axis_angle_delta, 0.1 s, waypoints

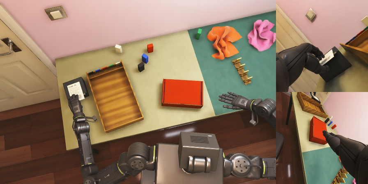R 369 -256 171, 1 0 -100, 50 86 0, 25, tips 47 87 62, 22 121 81, 4 129 86, -14 119 85, -34 103 72. L 378 603 81, 61 28 -74, -67 -32 -67, 28, tips 13 -19 105, 17 -59 105, 4 -60 105, -10 -60 102, -23 -62 92. Base. Camera 9 157 1448, 30 7 -95, 9 -100 -5

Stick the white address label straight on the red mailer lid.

right position: -0.1 0.0 0.0; rotation: -0.33 -0.06 0.94 0.4; gripper: 2.5; thumb: -0.1 0.1 0.0; index: 0.0 0.1 -0.1; ring: 0.0 0.2 -0.3; little: 0.0 0.0 0.0
left position: 0.4 0.2 0.0; rotation: 0.31 -0.13 0.94 0.1; thumb: 0.0 0.0 0.0; index: 0.0 0.0 0.0; little: 0.0 0.0 0.0
base: 0.0 0.0 0.0
